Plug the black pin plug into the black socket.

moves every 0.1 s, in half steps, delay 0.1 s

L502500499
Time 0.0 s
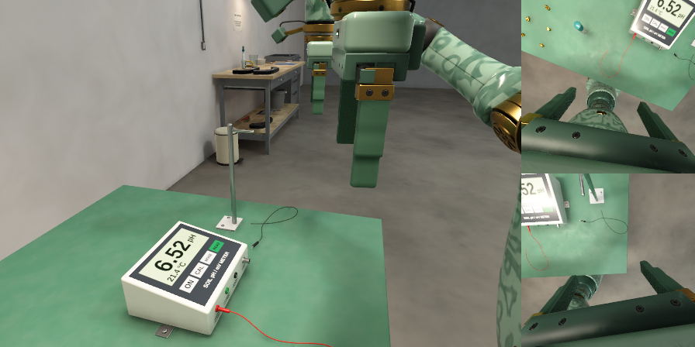C522 R530536425500600501512499599110e593504451 L523530327500600500512499599110e536488255

R496512495500494500500
R490534485499484498487
R480554478500474496500 L500498500
R474568474500468496483
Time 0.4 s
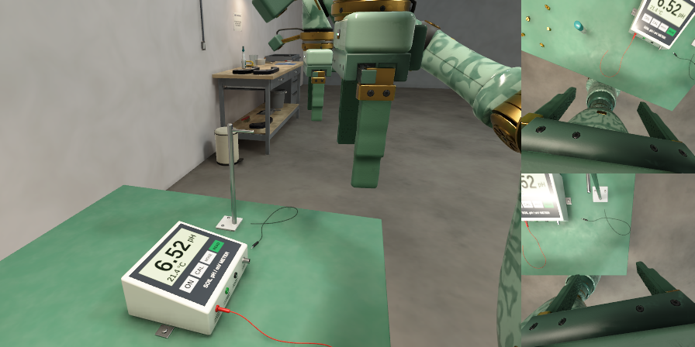C522 R528541423501600501504499600097e592505451 L523530327500600500512500599110e536488255

R474576472500466496500
R473578470499464496483
R473578470500462496500
R473578470500462496483
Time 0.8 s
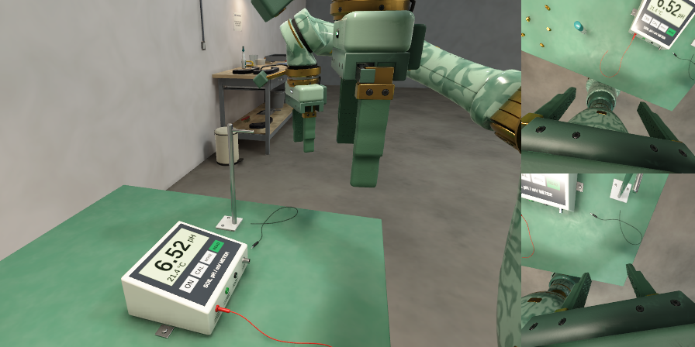C522 R522558417505600502479499598063e584511450 L523530327500600500512500599110e536488255

R470578469500464496500
R470580469500464496483
R470578473501464497500
R467578476503462497497
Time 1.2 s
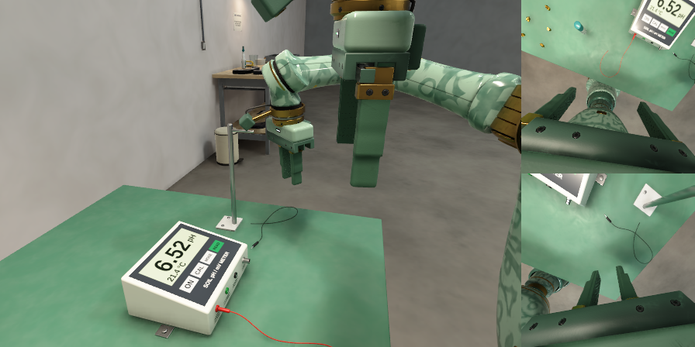C522 R517573411509600504456500590029e574518446 L523530327500600500512500599110e536488255

R462578481503462497500
R457576485504464499500
R454574492504464499500
R448570499504464499500
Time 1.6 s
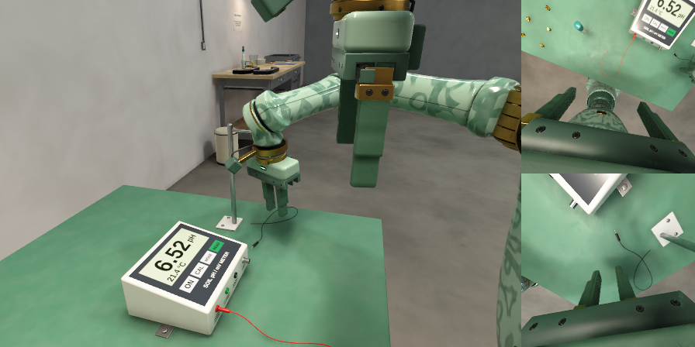C522 R507592407510599510431500572026e564527441 L523530327500600500512500599110e536488255

R448560505504470499500
R451550513503478501500
R466532511501486502500
R485512506
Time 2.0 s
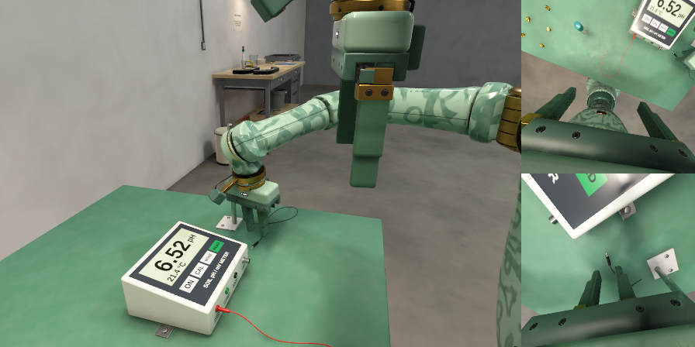C522 R497604409511599513418501557026e556536433 L523530327500600500512500599110e536488255

hold
hold
R500498500
hold
R500502500
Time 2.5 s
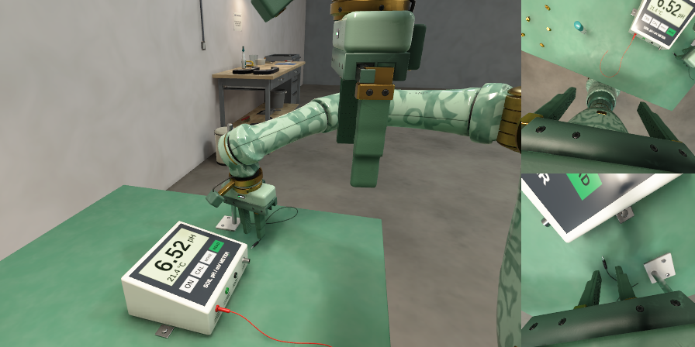C522 R496605409510599514417500556026e555537432 L523530327500600500512499599110e536488255

R504512499
R508522499
R506526500
R504526500
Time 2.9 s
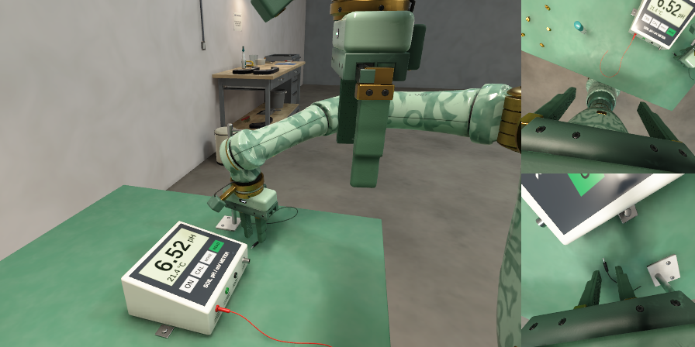C522 R497608409510599514417500556026e555539432 L523530327500600500512499599110e536488255

R502520499
R502514499
R502508499
hold
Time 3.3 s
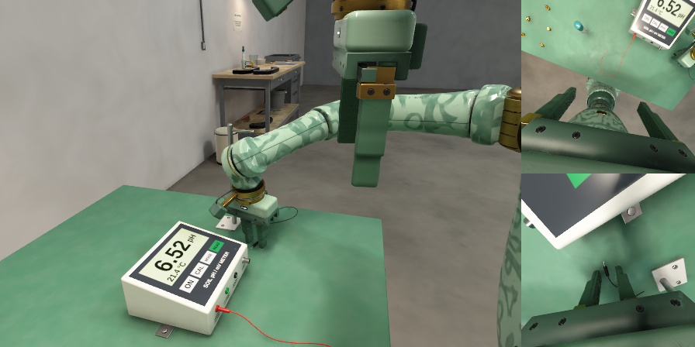C522 R497611409509599514417500556026e555541432 L524530327500600501512499599110e536488255

hold
hold
R502502499500500500495
R502498499500500500489
hold
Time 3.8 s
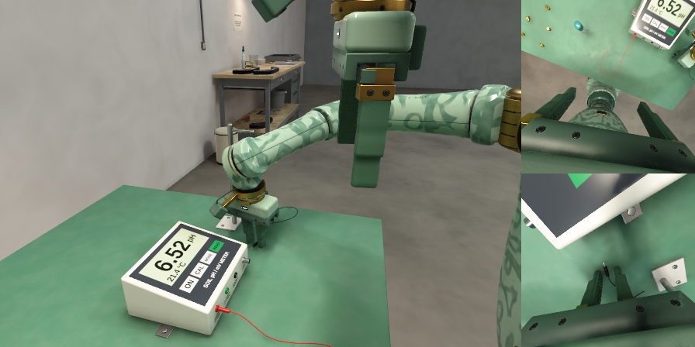C522 R497611409509599514417499556015e555541432 L523530327500600500512499599110e536488255

hold
hold
R500498500499500498485
hold
hold
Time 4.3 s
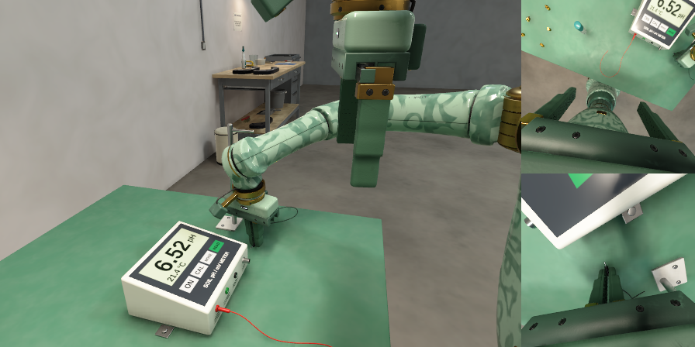C522 R497611409509599514417500556005e555541432 L523530327500600500512499599110e536488255

R502498499
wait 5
R502498499
hold
R502498499
hold
hold
R503478492
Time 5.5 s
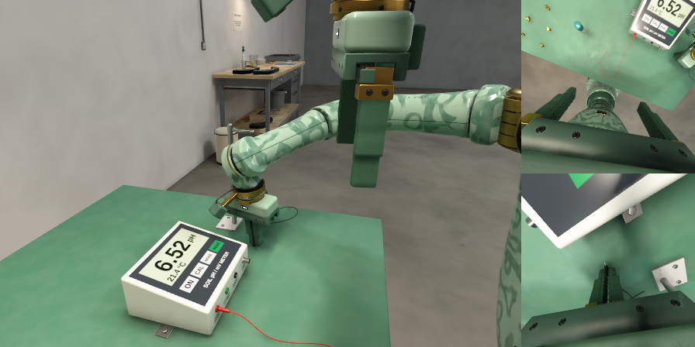C522 R497611409510599514417500556004e555541432 L523530327500600500512499599110e536488255

R506458478
R512452454500502500500
R518460437500508500500
R518474443502520499500
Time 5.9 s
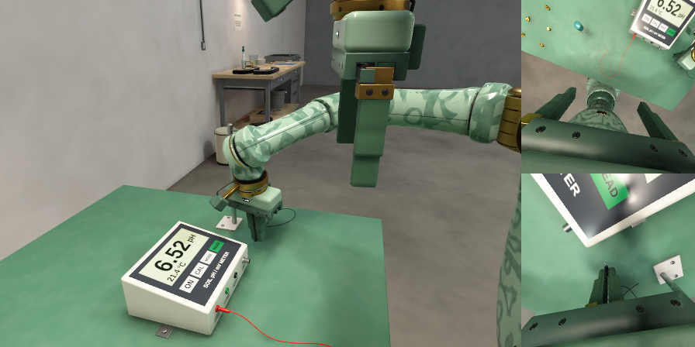C522 R499603402509599514418500557004e555537432 L523530327500600500512500599110e536488255

R514486460501532497500
R509492468499538498500
R506494467497540499500
R505492468500540500500
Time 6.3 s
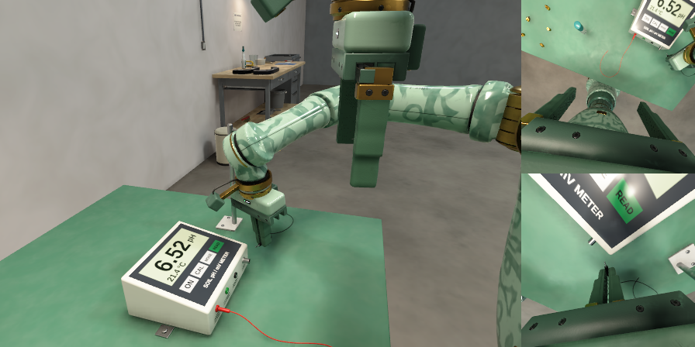C522 R501601394512599512431500572004e552533429 L523530327500600500512500599110e536488255

R502492467500538500500
R500494468500538500500
R498496468500538500500
R498496467500538500500
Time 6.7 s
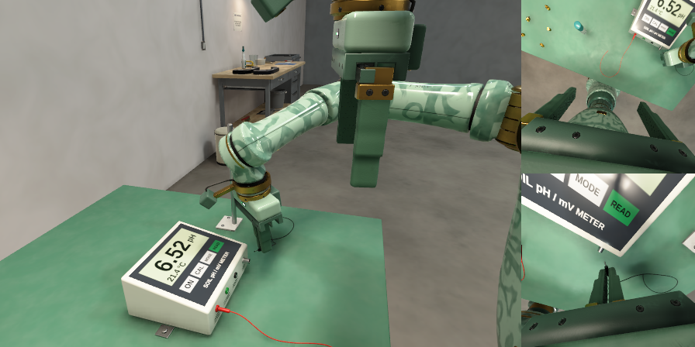C522 R502599387515599508455500589004e550531426 L523530327500600500512500599110e536488255

R496496467497538499500e488486481
R494494468498538501500
R492494469500540500500
R492496469500540500500
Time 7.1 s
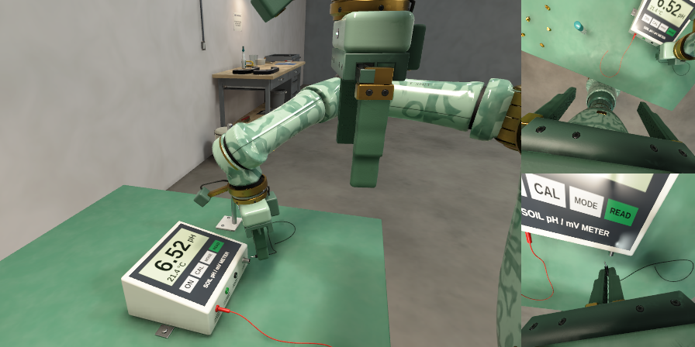C522 R500598379516599502485500599004e547528421 L523530327500600500512500599110e536488255

R489496468500538500500
R488496470500538500500
R488496470500536500500
R489498472498532501500
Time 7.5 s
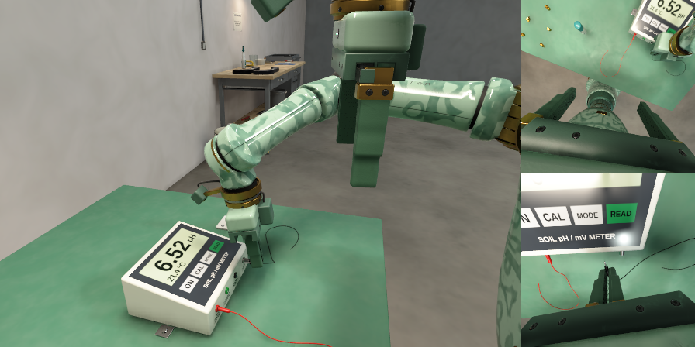C522 R498598373517599498515500599004e544527417 L523530327500600500512500599110e536488255

R490498474500524500500
R494498485500514500500
hold
hold
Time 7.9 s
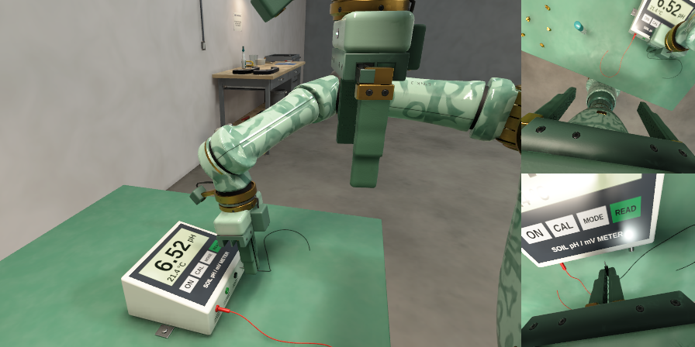C522 R496598368516599495529500596004e543526413 L523530327500600500512499599110e536488255

hold
R502514499
R503526501
R499526503
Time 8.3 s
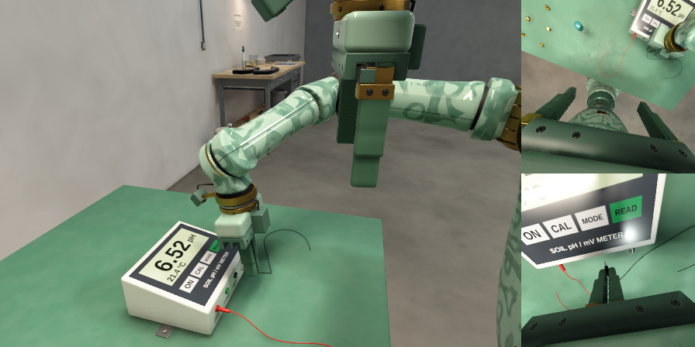C522 R496600368516599495529500596004e543527413 L523530327500600500512499599110e536488255

R495516504
R493508503
R493502503
R493500503
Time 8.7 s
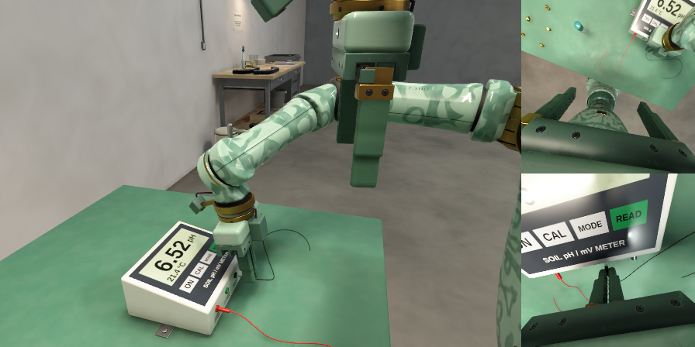C522 R495603369516599495529500596004e542529413 L523530327500600500512499599110e536488255

R495500504
R496500501
R496502501
R497500499
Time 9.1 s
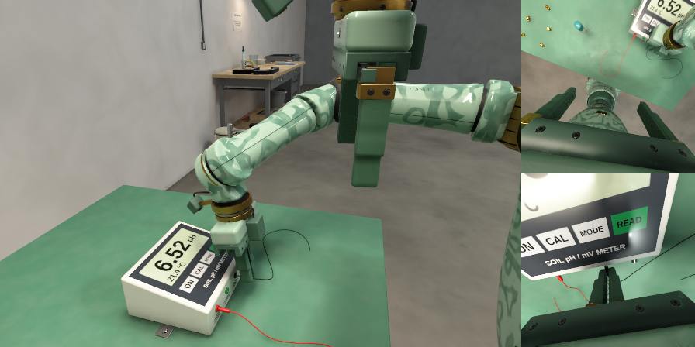C522 R494603370516599495529500596004e542530412 L523530326500600501512499599110e536488255

R497498499
hold
R496496501
R494496502
R493498503
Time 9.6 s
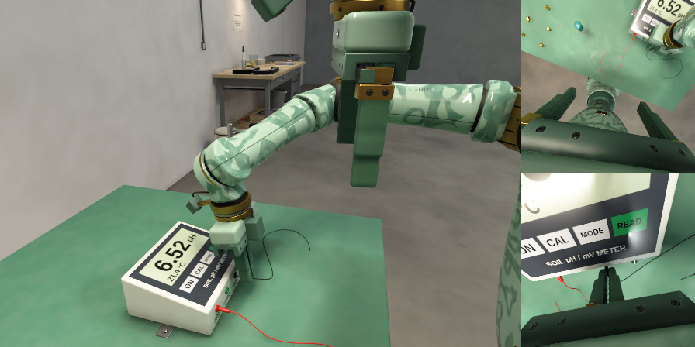C522 R493603370517598495529500596004e542530412 L523530327500600500512499599110e536488255

hold
hold
R496500501
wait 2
R493498503
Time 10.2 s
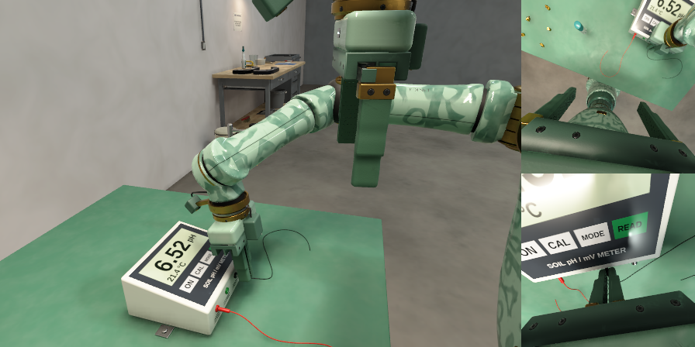C522 R493603370517598495529500596004e542530411 L523530327500600501512499599110e536488255

R489498504
R486500503
R486500503
hold
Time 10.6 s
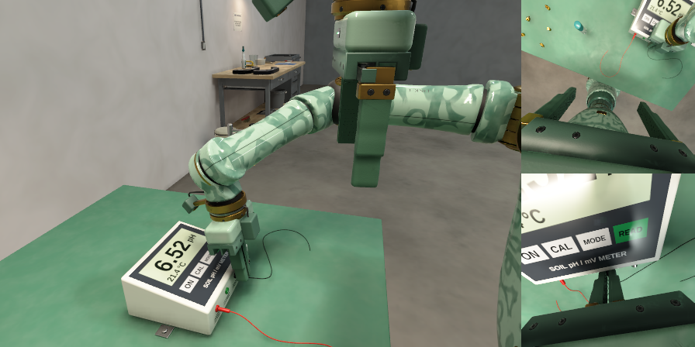C522 R492603370517598495529500596004e541531410 L524530327500600500512499599110e536488255

hold
hold
R496500501
R502500499
hold
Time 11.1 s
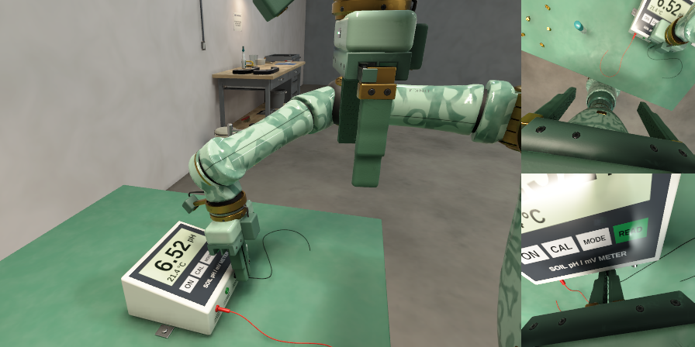C522 R492603370517598495529500596004e541531410 L524530327500600500512499599110e536488255

hold
hold
R502498499500500500522
hold
hold
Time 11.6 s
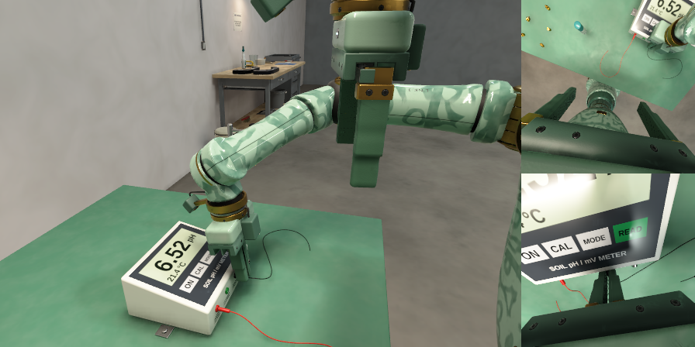C522 R492603370516599495529500596016e541530411 L523530327500600500512499599110e536488255

hold
R502488499500500500503
R506468500
R514444497500500500518
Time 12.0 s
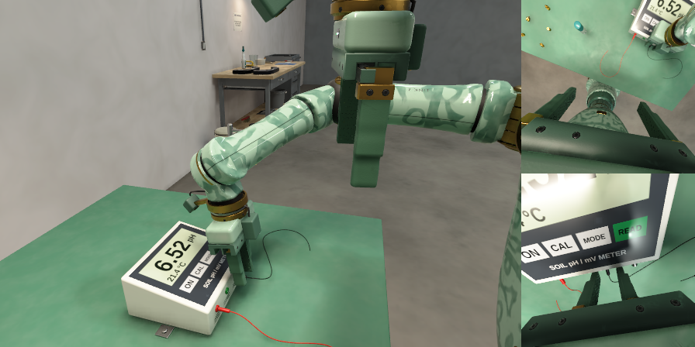C522 R492602370516599495529500596029e542530411 L523530327500600500512499599110e536488255

R523424493
R529418491
R530422490
R525442492
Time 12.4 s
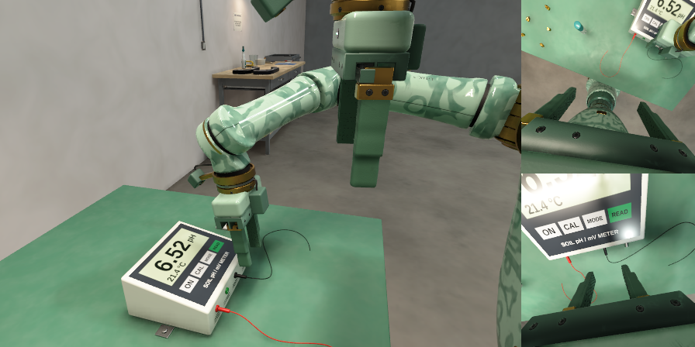C522 R496588369516599495529500596047e544521414 L523530327500600500512499599110e536488255

R514472497
R504494499499500498503
hold
hold
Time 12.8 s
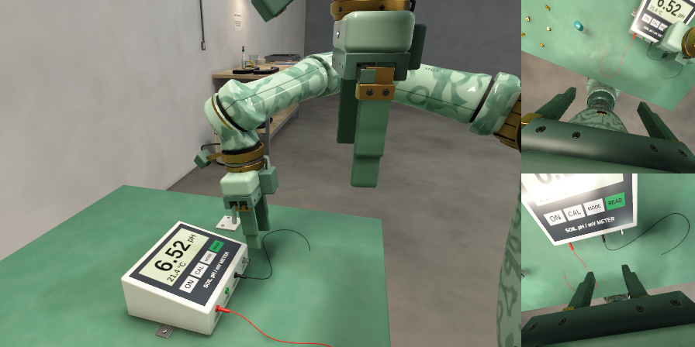C522 R499581368516599495529500596048e546516416 L523530327500600500512499599110e536488255

hold
hold
hold
hold
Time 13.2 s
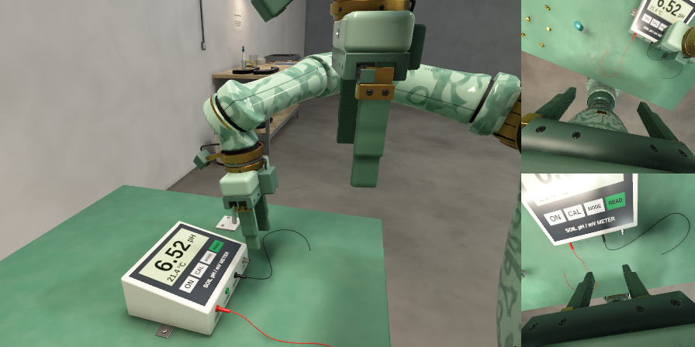C522 R499581368516599495529500596050e546516416 L523530327500600500512499599110e536488255

hold
hold
hold
hold
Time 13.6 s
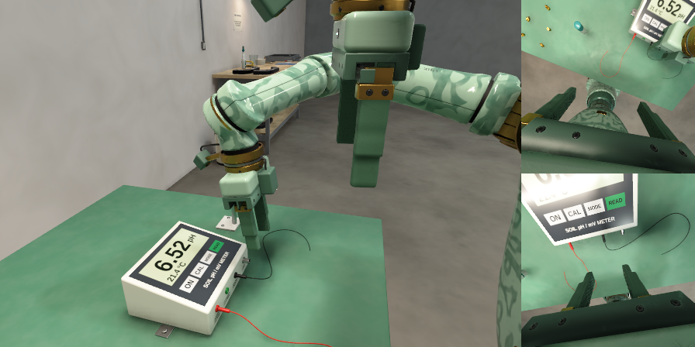C522 R499581368516599495529500596050e546516416 L523530327500600500512499599110e536488255

done
